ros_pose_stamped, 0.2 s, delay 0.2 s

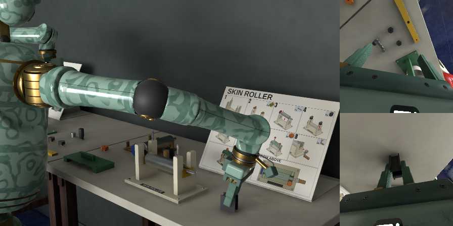R 416 -595 33, -8 26 -96, -96 -29 0, 23. L 400 298 233, 0 -1 -100, -71 70 -1, 110. Base. Camera -495 -1299 547, 68 70 -23, 71 -70 -1
right_pose: {position: {x: 0.4162, y: -0.5948, z: 0.0328}, orientation: {x: -0.795, y: 0.591, z: 0.112, w: 0.082}}
right_gripper: {position: 0.0230}
left_pose: {position: {x: 0.4003, y: 0.2977, z: 0.2331}, orientation: {x: 0.384, y: -0.923, z: 0.006, w: 0.002}}
left_gripper: {position: 0.1100}
base: {forward: 0.0000, left: 0.0000, turn_left: 0.000}

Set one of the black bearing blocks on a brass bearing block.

right_pose: {position: {x: 0.4228, y: -0.5762, z: 0.0998}, orientation: {x: -0.880, y: 0.455, z: 0.122, w: 0.065}}
right_gripper: {position: 0.0000}
left_pose: {position: {x: 0.4002, y: 0.2979, z: 0.2331}, orientation: {x: 0.384, y: -0.923, z: 0.006, w: 0.002}}
base: {forward: 0.0000, left: -0.0001, turn_left: 0.000}
